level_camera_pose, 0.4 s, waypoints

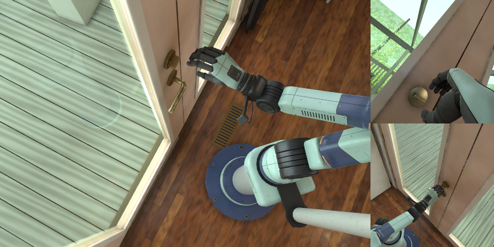R 24 786 373, -78 49 39, -43 -87 22, 44, tips 15 17 124, 21 77 125, 4 76 126, -12 77 122, -27 78 109. Camera 1897, -1 97 25, 100 1 0
R506697343422549539457413522044t500500500i500500500m500500500r500500500l500500500

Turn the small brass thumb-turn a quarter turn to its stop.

R499701346421526556477404514020t500511500i500487500m500488500r500486500l500487500
